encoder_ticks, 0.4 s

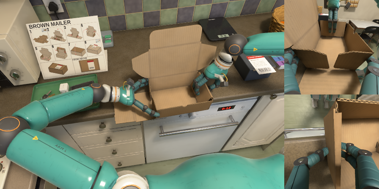R joints 149 72 -114 112 -51 60 143, 457 -110 983, -2 30 -95, -3 95 30, 20, tips 0 -14 142, 12 23 146, -12 23 146. L joints 138 90 -126 118 11 39 163, 449 104 999, 3 -94 -35, -100 -4 0, 126, tips 0 91 136, 12 -89 137, -12 -86 140. Torso joints 392. Base. Camera -15 184 1617, 62 -5 -79, -14 -99 -5
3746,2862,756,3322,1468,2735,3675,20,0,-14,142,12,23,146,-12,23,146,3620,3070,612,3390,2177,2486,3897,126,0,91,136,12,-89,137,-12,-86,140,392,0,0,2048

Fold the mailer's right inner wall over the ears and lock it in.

3706,2908,773,3335,1495,2692,3626,5,0,4,134,12,0,137,-12,0,136,3619,3070,612,3389,2177,2487,3896,126,0,89,137,12,-87,139,-12,-85,140,392,0,0,2048
